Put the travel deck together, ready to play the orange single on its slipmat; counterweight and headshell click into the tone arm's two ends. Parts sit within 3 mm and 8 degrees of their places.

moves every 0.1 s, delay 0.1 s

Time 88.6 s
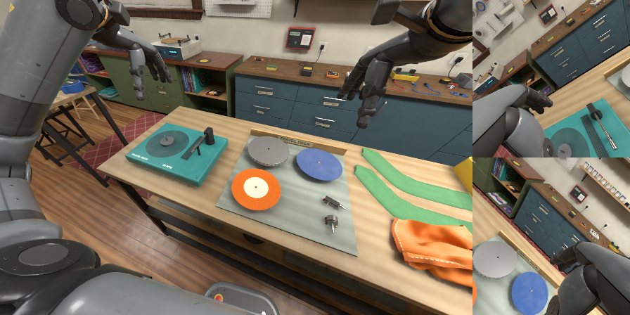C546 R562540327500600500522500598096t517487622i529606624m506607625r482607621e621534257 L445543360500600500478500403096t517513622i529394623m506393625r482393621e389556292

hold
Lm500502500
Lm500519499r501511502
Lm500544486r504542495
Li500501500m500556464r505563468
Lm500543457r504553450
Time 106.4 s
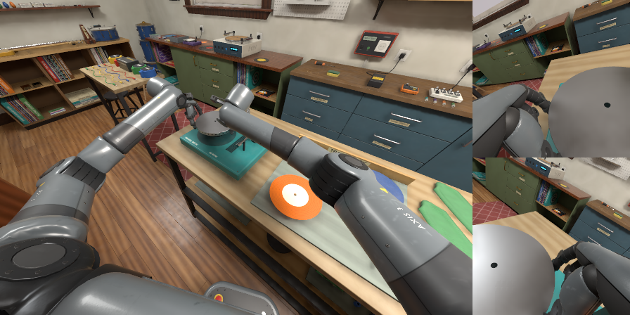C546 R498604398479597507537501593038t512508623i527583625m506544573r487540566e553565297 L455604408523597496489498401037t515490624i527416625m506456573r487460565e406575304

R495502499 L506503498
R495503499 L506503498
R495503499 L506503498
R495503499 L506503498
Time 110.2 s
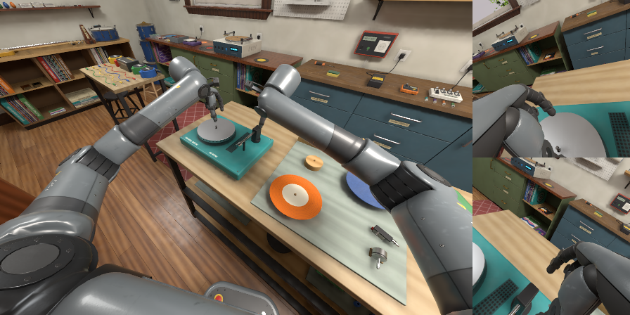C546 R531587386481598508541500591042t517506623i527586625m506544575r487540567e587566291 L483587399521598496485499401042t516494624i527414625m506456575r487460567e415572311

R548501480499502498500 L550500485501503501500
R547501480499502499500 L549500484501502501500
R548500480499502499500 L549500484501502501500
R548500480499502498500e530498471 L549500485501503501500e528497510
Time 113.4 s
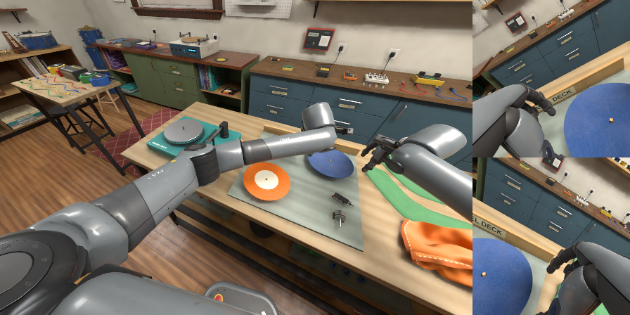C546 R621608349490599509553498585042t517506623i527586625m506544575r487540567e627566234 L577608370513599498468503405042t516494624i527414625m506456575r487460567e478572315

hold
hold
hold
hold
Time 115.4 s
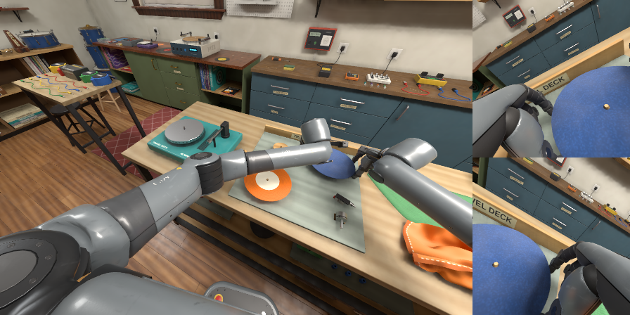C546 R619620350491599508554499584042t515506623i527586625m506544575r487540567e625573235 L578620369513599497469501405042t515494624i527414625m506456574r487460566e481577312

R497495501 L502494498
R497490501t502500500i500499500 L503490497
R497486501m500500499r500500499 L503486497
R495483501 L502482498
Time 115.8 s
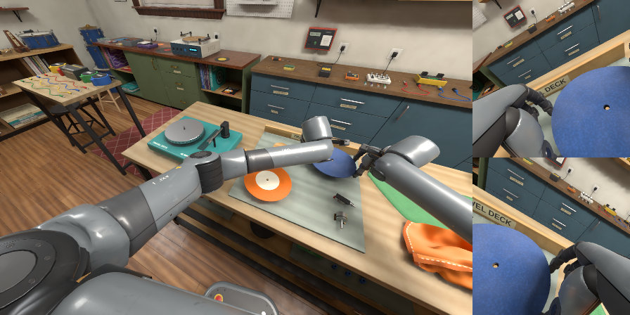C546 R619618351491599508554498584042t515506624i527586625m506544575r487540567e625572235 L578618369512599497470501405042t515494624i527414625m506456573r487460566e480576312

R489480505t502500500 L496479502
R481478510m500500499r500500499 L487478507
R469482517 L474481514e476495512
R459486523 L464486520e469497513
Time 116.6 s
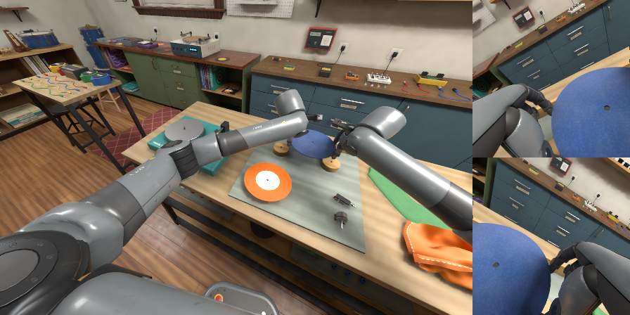C546 R596604364491599507554499584043t515505624i527586625m506544573r487540565e620573253 L555604383513599497470501405042t515494624i527414625m506456573r487460566e464573319

R455488525e478501536 L460487522
R455488525 L460488523
R455488525 L460488523
R455488526501500501500 L460487524
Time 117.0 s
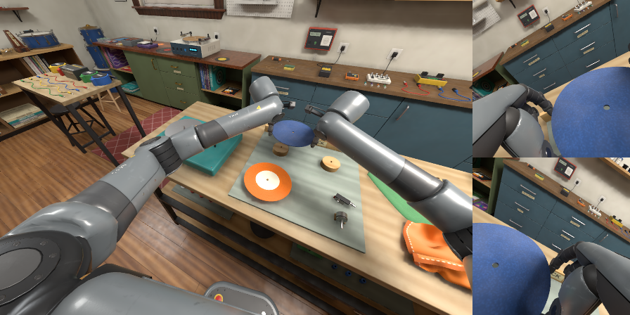C546 R577599375491599507554499584043t515505623i527585625m506544573r487540565e611573269 L537599393512599497469502405042t515494624i527414625m506456573r487460566e452572321

R454488526 L459487524
R454488526 L459488523
R454488526e464486530 L458489523e480490501
R454488526 L459488523e483488501
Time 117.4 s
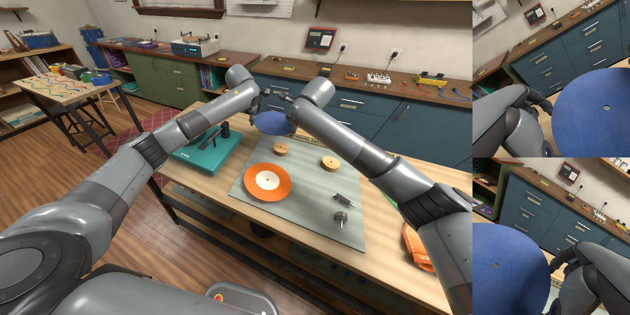C546 R559595386491599507554499584043t515505623i527585625m506544573r487540565e597571283 L518594404512599497469501405042t515494624i527414625m506456573r487460566e442569321

R454487525 L460487523e486489500
R455488525 L460488523
R455488525 L460488523
R457488525 L462488523
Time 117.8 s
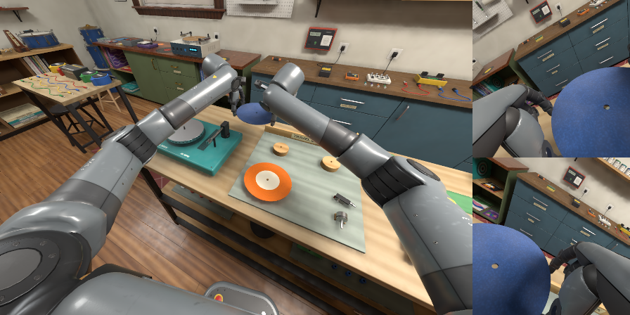C546 R540590397491599507554499584043t514505623i527585625m506544573r487540565e580564294 L500589415512599497469501405042t515494624i527414625m506456573r487460566e436564321

R463489520 L469490519
R472492515501501501500 L478492513r500500499
R485496508 L491495506
L500498501501502500500
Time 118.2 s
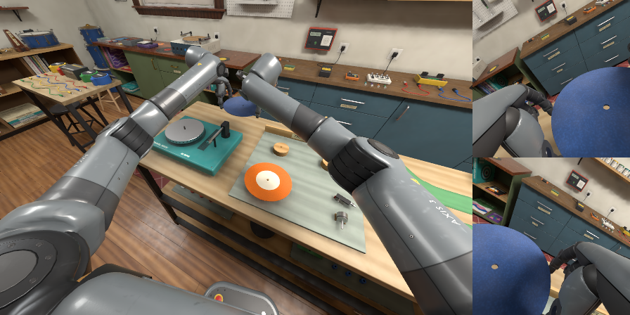C546 R527586404491599507555499584043t514505623i527585625m506544573r487540565e561556299 L487585423512599497469501405042t515494624i527414625m506456573r487460565e436560322

hold
L504499498
Lt501500500
B500500497
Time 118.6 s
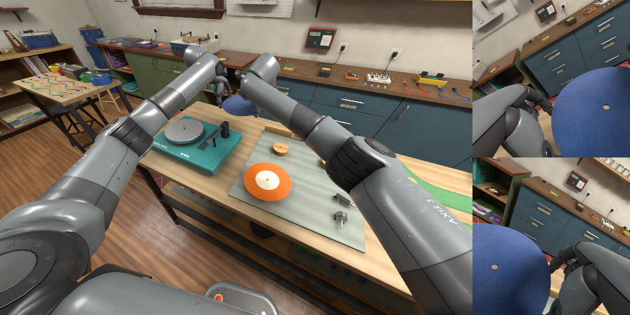C546 R527586404491599508555499584043t514505623i527585625m506544573r487540565e559556299 L486585423512599498468502405042t516494624i527414625m506456573r487460565e435559322

B500500491
B500500482
B500500474
R500499500 L506499498 B500500467
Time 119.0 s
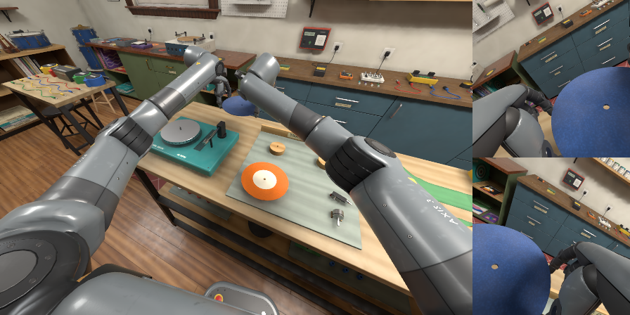C546 R527586404491599508555498584043t514505623i527585625m506544573r487540565e559556300 L486585423512599498468502405043t516494624i527414625m506456573r487460565e435560321

B500500461
R499499500 B500500456
B500500450
R499499500 L505499498 B500500445
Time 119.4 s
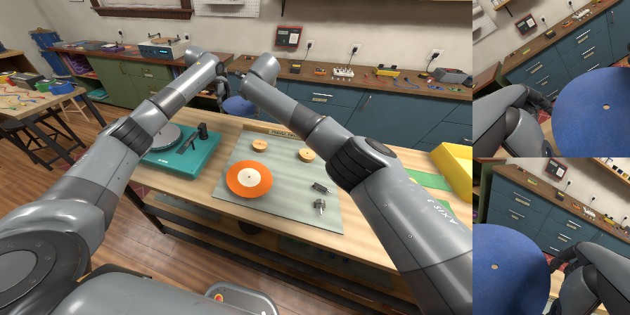C546 R527586404491599508555498584043t514505623i527585625m506544573r487540565e558556300 L487585423512599498468502405043t516494624i527414625m506456573r487460565e434559321

B500500440
R499499500 B500500434
R499499500 L505499498 B500500430
B500500426
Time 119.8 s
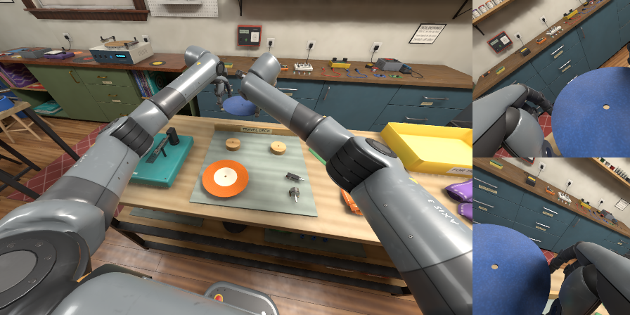C546 R527586404491599508555499584043t514505623i527585625m506544573r487540565e558556301 L487585423512599498468502405043t516494624i527414625m506456573r487460565e433559320

B500500422
B500500420
L504499498 B499500418
B499500417
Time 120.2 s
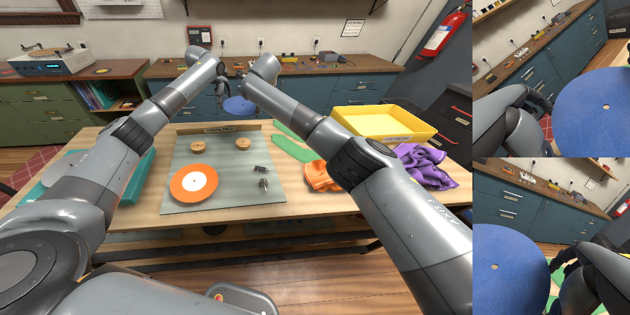C546 R527586404491599508555499584043t514505623i527585625m506544573r487540565e557556301 L487585423512599498468502405043t516494624i527414625m506456573r487460565e433559320

B500500417
B500500416
R498499500 B500500417
B500500417
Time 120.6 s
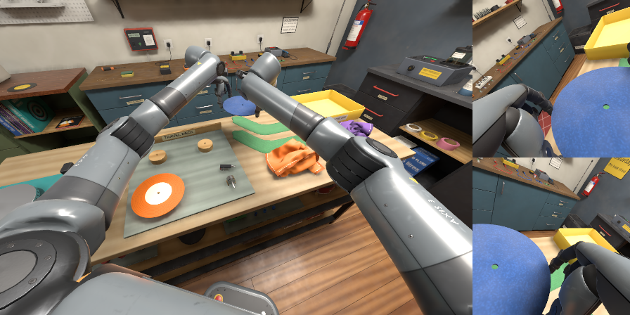C546 R527586404491599508555499584043t514505623i527585625m506544573r487540565e557556301 L487585423512599498468502405043t516494624i527414625m506456573r487460565e433559320

B500500419
B500500421
B500500425
B500500428
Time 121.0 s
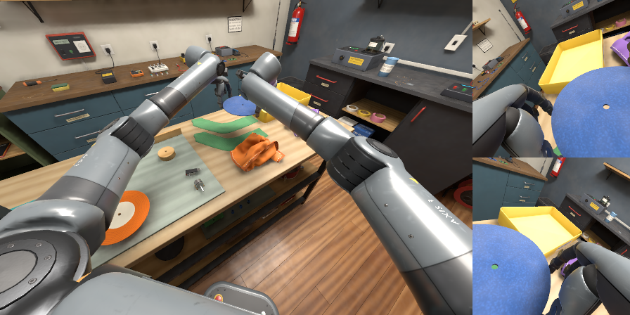C546 R527586404490599508555499584043t514505623i527585625m506544573r487540565e557556301 L487585423512599498468502405043t516494624i527414625m506456573r487460565e433559320

B500500432
B500500436
R497499500 B500500442
R496499500 L502499498 B500500447
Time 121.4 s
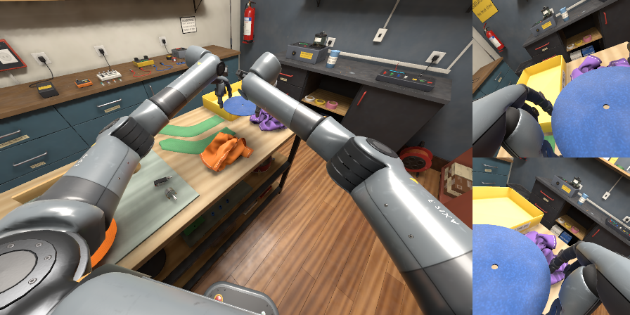C546 R527586404490599508555499584043t514505623i527585625m506544573r487540565e558556301 L487585423512599498468502405043t516494624i527414625m506456573r487460565e433559321

B500500453
L501499498 B500500459
R496499500 B500500466
B500500473
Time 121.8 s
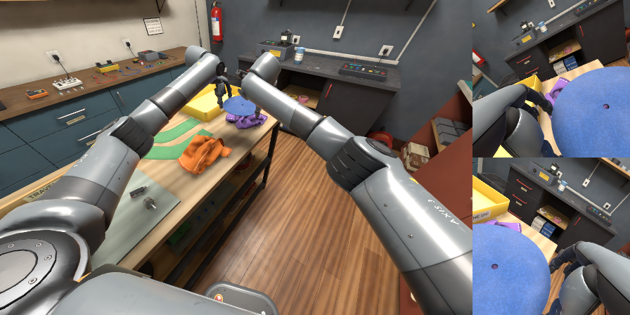C546 R527586404490599508555499584043t514505623i527585625m506544573r487540565e559556300 L487585423512599498468502405043t516494624i527414625m506456573r487460565e434559321

B499500479
R496499500 B499500486
R495499500 L501499498 B500500493
B501500500
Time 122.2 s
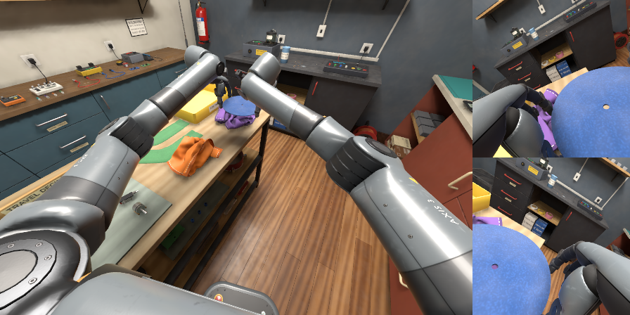C546 R527586404490599508555499584043t514505623i527585625m506544573r487540565e559556300 L487585423512599498468502405043t516494624i527414625m506456573r487460565e435559322

B500500506
B499500513
B499500520
B499500525
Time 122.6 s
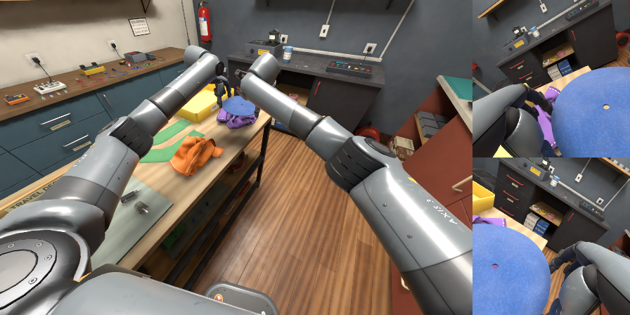C546 R527586404490599508555499584043t514505623i527585625m506544573r487540565e560556299 L486585423512599498468502405043t516494624i527414625m506456573r487460565e436559322

R496499500 L501499498 B499500530
R496499501 B499500536
R496499501 B499500541
L502500498 B499500546
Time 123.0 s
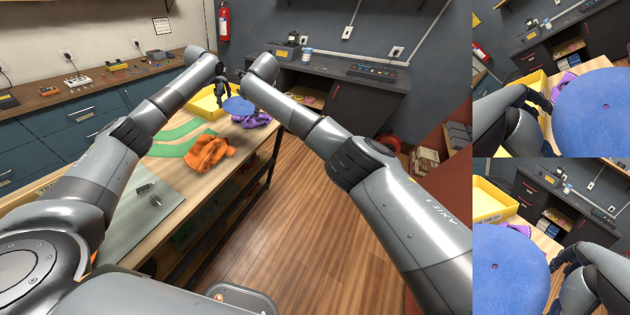C546 R526586404491599508555499584043t514505623i527585625m506544573r487540565e560556298 L486585423512599498468502405043t516494624i527414625m506456573r487460565e437559323

B498500550
R497499500500499500500 L502499498 B498500555
B498500559
B498499563
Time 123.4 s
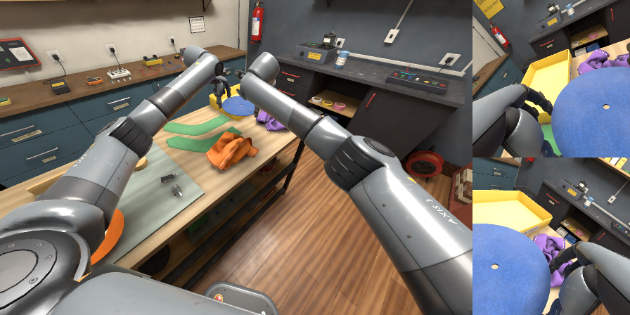C546 R526586405491599507554499584043t514505623i527585625m506544573r487540565e560556298 L486585423512599498468502405043t516494624i527414625m506456573r487460565e437560323

R497499500 B497499567
L502500498500500499500 B497499572
B498499574
R496499500 L502499498500501500500 B498499578
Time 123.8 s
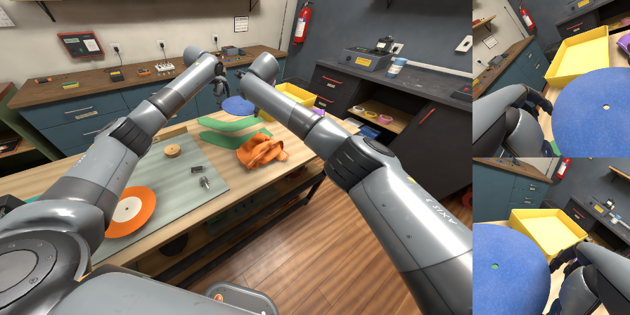C546 R526586404491599507554499584043t514505623i527585625m506544573r487540565e558555299 L486585423513599498469502405043t516494624i527414625m506456573r487460565e435560322

B497499579
B497499581
B497499582
B497499583
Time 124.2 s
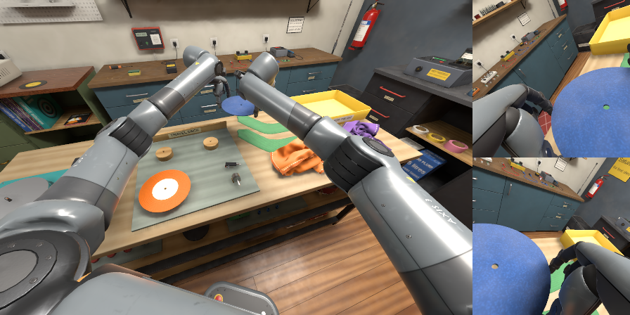C546 R526586405491599507554499584043t514505623i527585625m506544573r487540565e561555297 L486585423512599497469502405043t516494624i527414625m506456573r487460565e438560324

B497499584
B498499584
B498499585
B498499584
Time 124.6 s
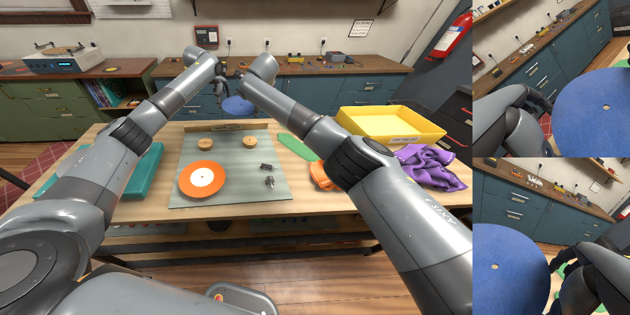C546 R526586405491599507554499584043t514505623i527585625m506544573r487540565e561555297 L486585423513599498469502405043t516494624i527414625m506456573r487460565e438560324

B497499583
B497499581
B498499580
B498499577
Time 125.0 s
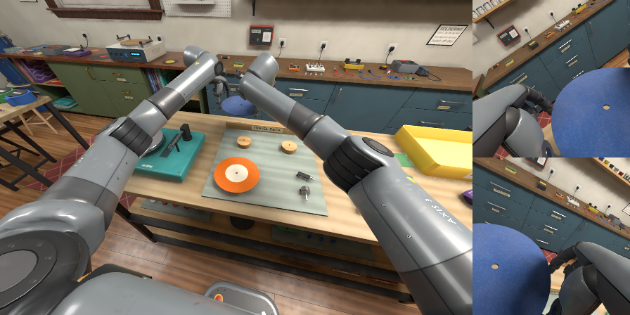C546 R526586405491599507554499584043t514505623i527585625m506544573r487540565e561555298 L486585423513599498469502405043t516494624i527414625m506456573r487460565e438560324

B498499574
B498499571
B498499569
B498499566
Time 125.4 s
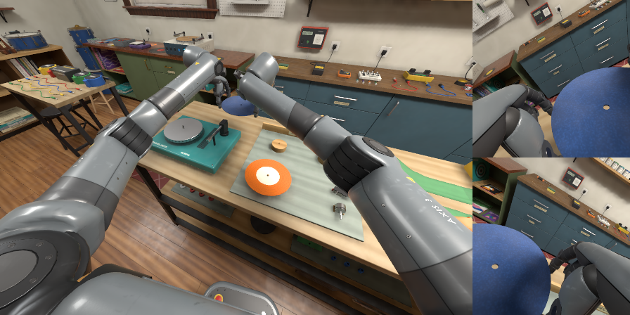C546 R526586405491599507554499584043t514505623i527585625m506544573r487540565e560555298 L486585423513599498469502405043t516494624i527414625m506456573r487460565e438560324

R498499500 B499499561
L504499498 B499499556
R500499500 B499499552
B499499548
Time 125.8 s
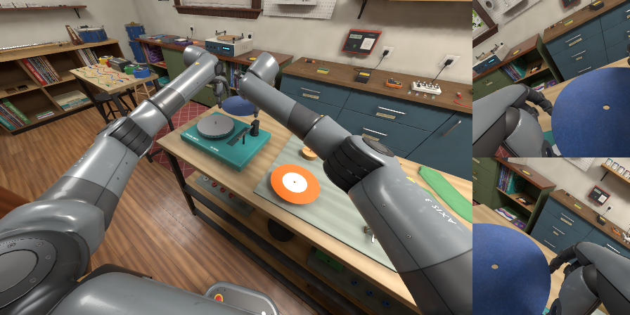C546 R526586405491599507554499584043t514505623i527585625m506544573r487540565e558555299 L486585423513599498469502405043t516494624i527414625m506456573r487460565e435560322

B499499542
L504500498 B499499537
B499499532
B499499526
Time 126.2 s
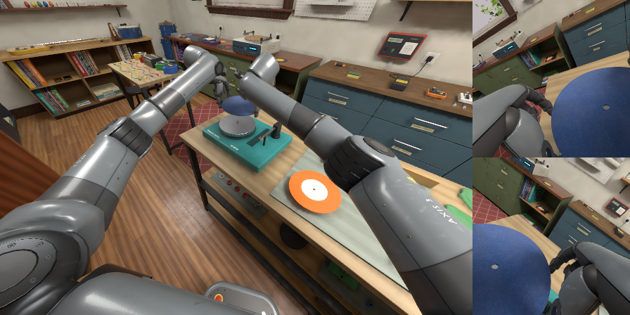C546 R526586405491599507554499584043t514505623i527585625m506544573r487540565e560555299 L486585423513599498469502405043t516494624i527414625m506456573r487460565e437560323

R499500500 L505499498 B500499520
B500499514
R500500500 L506500499 B500499509
L505500499
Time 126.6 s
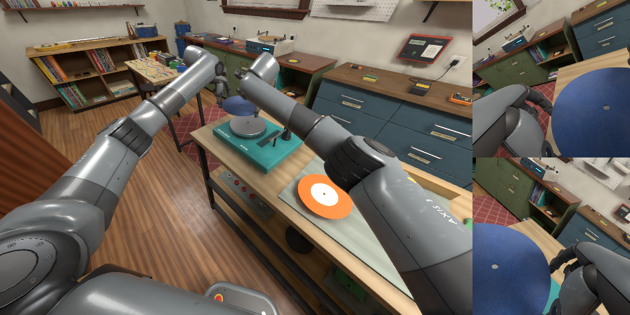C546 R526586404491599508554499584043t514505623i527585625m506544573r487540565e559556299 L486585423513599498469502405043t516494624i527414625m506456573r487460565e435560322

hold
hold
hold
R498499501
hold
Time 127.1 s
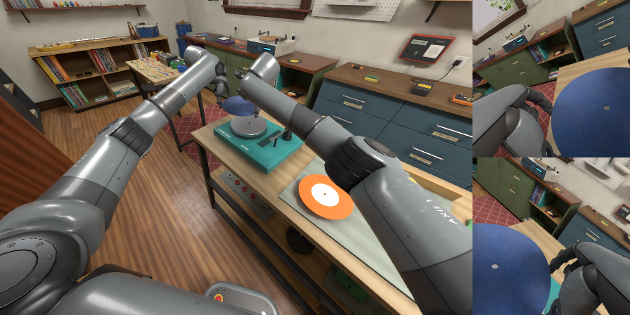C546 R526586404491599508554499584043t514505623i527585625m506544573r487540565e559556299 L486585423512599498469502405043t515494624i527414625m506456573r487460565e435560322

hold
R499499500 L505500498 B500500500
R507500500 L513501498
R516503500 L521503498
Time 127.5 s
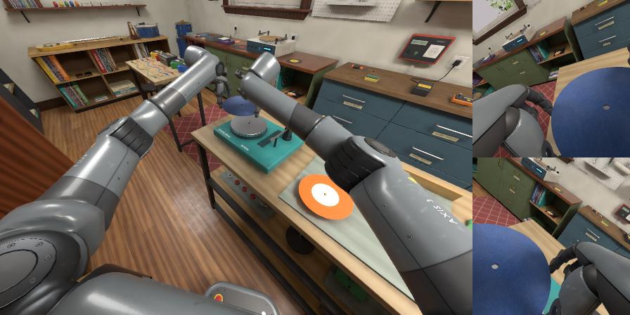C546 R527586405491599508554499584043t514505623i527585625m506544573r487540565e559556299 L487586423512599498469502405043t515494624i527414625m506456573r487460565e436560322

R519510500 L525509499
R518516501500500500500 L524516499
R510521501 L515523499499501499500
R501525501499500499500 L506527499
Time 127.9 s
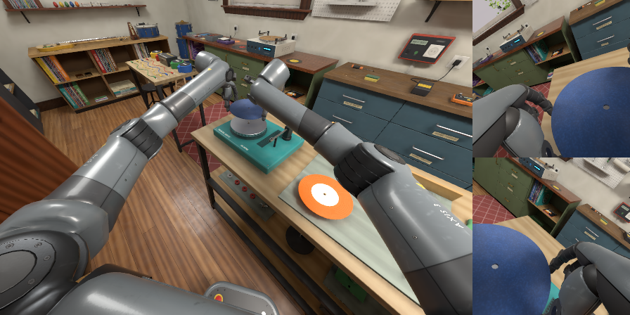C546 R535591405491599507554499584043t514505623i527585625m506544573r487540565e564559299 L495591423512599497469501405043t515494624i527414625m506456573r487460565e440561323

R497524501 L502525499
R497519500 L502520498500501498500
R498510499500500500500 L504512498
hold
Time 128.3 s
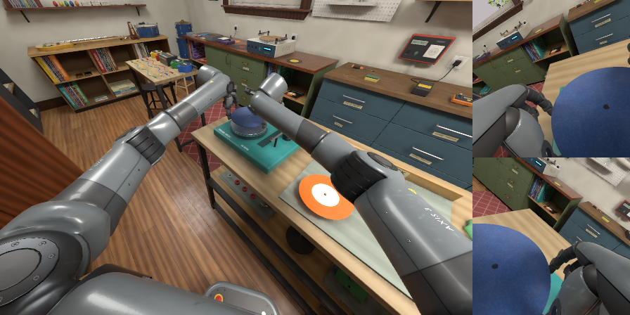C546 R536601404492600506554499584043t514505623i527585625m506544573r487540565e565563298 L496601423514599496469501405043t516494624i527414625m506456573r487460565e441565322

R498500500
L503499498500501500500
L503500499
R497504501499500502500 L503502499499501501500
R497507501 L504505498498501502500
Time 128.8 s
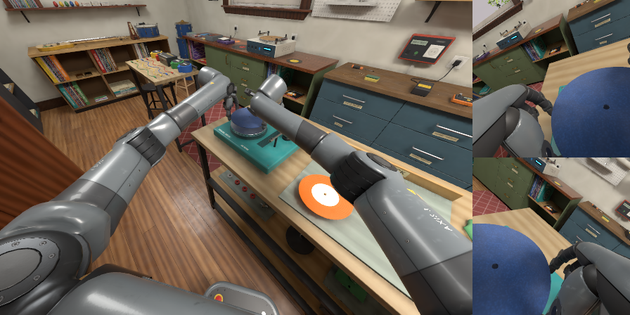C546 R536601405493600506554499584043t514505623i527585625m506544573r487540565e565564298 L496601423514599496469501405043t516494624i527414625m506456573r487460565e442566322

R497507501499500502500 L504506498
R497507500 L504506498
R497506500 L503506498
R497506500 L503506498
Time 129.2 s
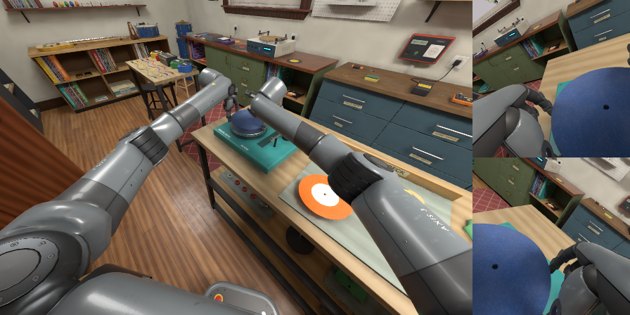C546 R536604405490599505554501584044t514504623i527585625m506544573r487540565e563564298 L496604423512599495469499405043t515494624i527414625m506456573r487460565e443566322

R497506500 L504507498
R497506501 L504508498
R497504501
hold
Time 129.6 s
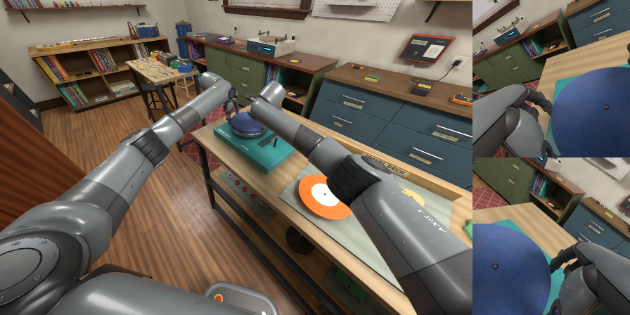C546 R536607405490599505554501584044t514504623i527585625m506544573r487540565e563566297 L496606423512599495469499405043t515494624i527414625m506456573r487460565e443567322

hold
hold
R498503500 L502505499i500501500
R500504499t503500500i500502500m500500501r500500501 L500507500t501501500i500499500m500500501r500500501
R502505499t503499500i500504500 L498507501t501503500i500497500
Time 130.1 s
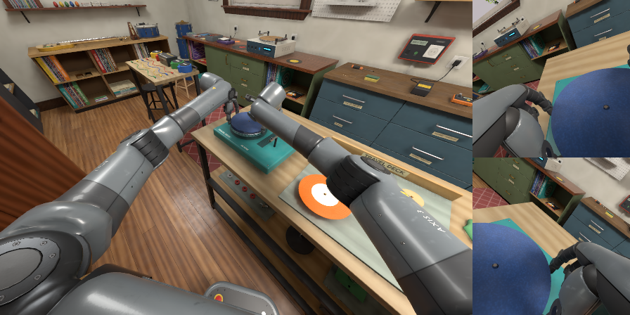C546 R536608405490599505554501584044t514504623i527585625m506544573r487540565e563566297 L496607423513599495469500405043t515494624i527414625m506456573r487460565e443568322

R504504499t502498500i500504500m500500502 L496507502i500497500m500500502r500500502
R505498499t502498500i500503500m500500501r500500501 L496498503t501503500i500498500
R505490498 L496486501
R504481495e510493500 L499476495
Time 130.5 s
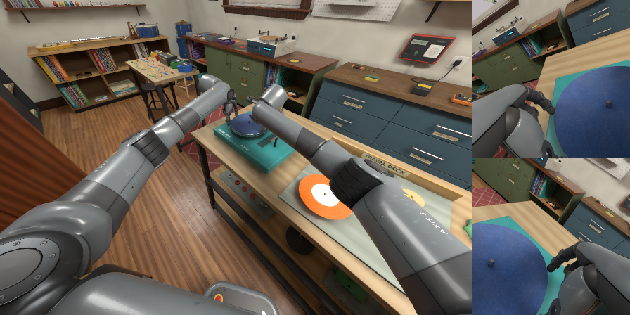C546 R537608404490599505554502584047t516503623i527589625m506544575r487540566e566567296 L494608424513599494468499405047t516497624i527411625m506456575r487460567e443567321

R505474493500499500500e514491500 L505472489
R510469485500498500500e525495496 L512469479500498501500
R517469476500498500500e537500490 L518470468500497501500e479499496
R524476467500497500500 L523478460500497500500
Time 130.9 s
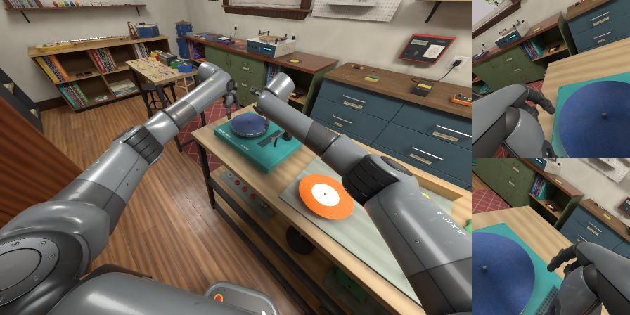C546 R540598400490599505553501585048t517502623i527590625m506544575r487540567e573565296 L497596419512599495469499405048t517498624i527410625m506456575r487460567e439565321

R527483461500496500500 L526487456500497500500
R529491459500496500500 L527494454500497500500
R530497458500495500500 L527498453499496500500
R530500458499495499500 L527500454499496500500
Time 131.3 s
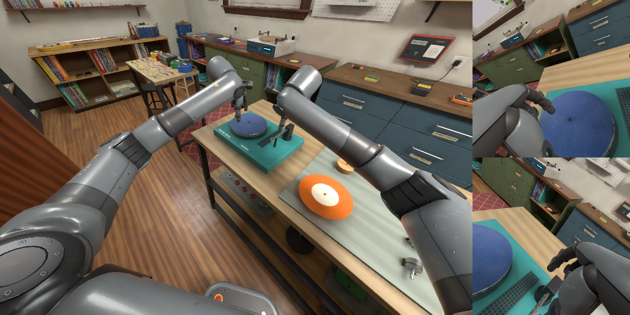C546 R551590385489599506549500587048t517502623i527590625m506544575r487540567e592569287 L507589401512599497474500403048t517498624i527410625m506456575r487460567e432569319

R529500458499496499500 L528500454500497500500
R529501458500496500500e535506462 L528501453500497500500
R530501458500495500500 L528501453500496500500
R530501457499495500500 L528501453500496501500
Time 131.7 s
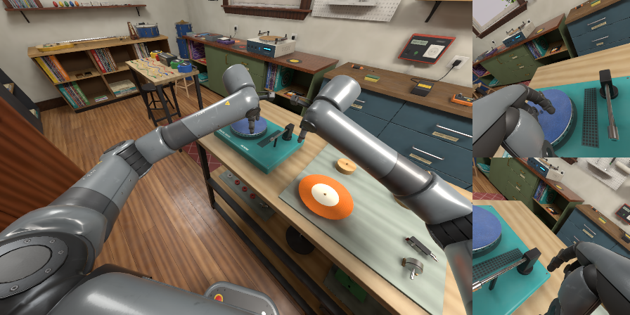C546 R564589367490599506543499590048t517502623i527590625m506544575r487540567e609574271 L519589380513599498480500402048t517498624i527410625m506456575r487460567e432574318

R529503458499496500500 L527502454500497501500e515503502
R529506459500496500500 L527505454500497500500
R528509460500496500500 L526508456499496500500
R527514460499496500500 L526514456499496500500
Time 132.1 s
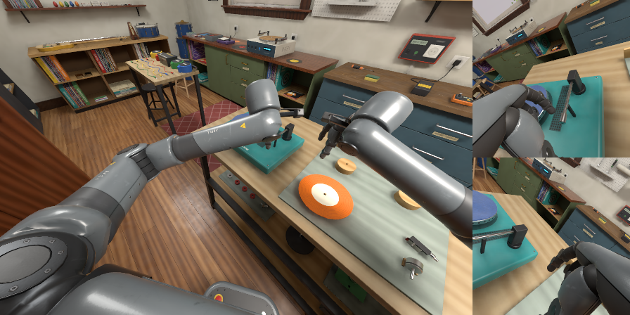C546 R577590349489599506537498593048t517502623i527590625m506544575r487540567e621574251 L531590360513599499485501401048t517498624i527410625m506456575r487460567e438576318

R526519462499496500500 L525519458500497500500
R525524465500496500500 L523525460500497501500
R523528468500496500500 L522530462500497501500
R521530471500496500500 L521531465500497500500
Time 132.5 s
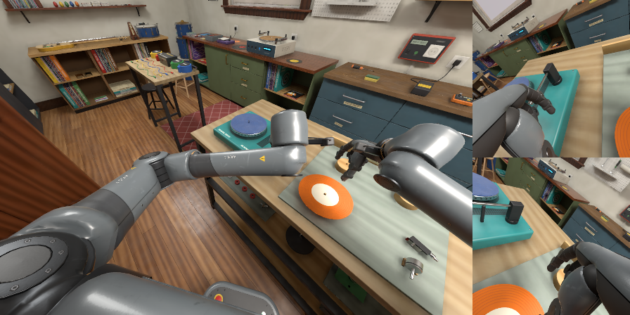C546 R589598332489599506532498595048t517502623i527590625m506544575r487540567e626572225 L542598341513599500491501400048t517498624i527410625m506456575r487460567e448582317

R518529474500497500500 L518530469500498500500e517511493
R514522479499498500500 L514523476500498500500
R509515486 L509515484
R505508494 L504508492
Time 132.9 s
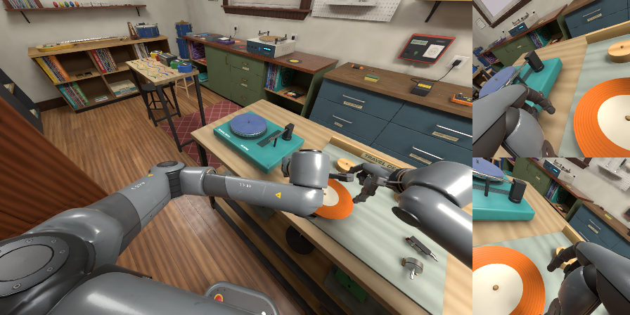C546 R597609320488599506527498596048t517502623i527590625m506544575r487540567e625571208 L550610328512599501495502400048t517498624i527410625m506456575r487460567e456587314

R501503498500500500500
R500500500 L500500501
hold
R501500500 L500500500
